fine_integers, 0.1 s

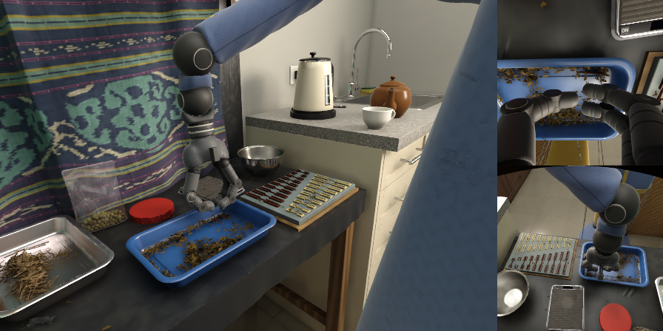R 641 91 53, -17 -3 -99, 17 -98 0, 4, tips 0 -14 159, 15 13 160, -15 13 160. Base. Camera 49 311 385, 83 -45 -34, -49 -87 -4
64061,9071,5259,31065,2734,-2682,376,0,-1359,15897,1517,1257,15975,-1517,1278,16040,0,0,0

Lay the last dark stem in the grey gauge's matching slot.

64158,9088,4984,31063,2673,-2664,400,0,-1344,15905,1517,1294,16020,-1517,1287,16033,4,7,1
